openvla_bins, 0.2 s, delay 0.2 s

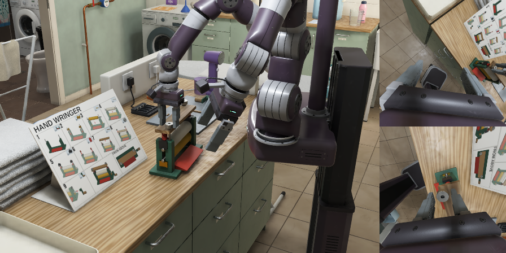R -71 -14 1585, 1 91 41, -90 -18 40, 41. L 46 17 1147, -42 75 51, -18 -62 77, 94. Base. Camera 836, 0 -92 -40

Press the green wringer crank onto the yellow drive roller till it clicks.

135 109 150 128 148 137 112 128 128 128 128 128 128 255 128 128 128
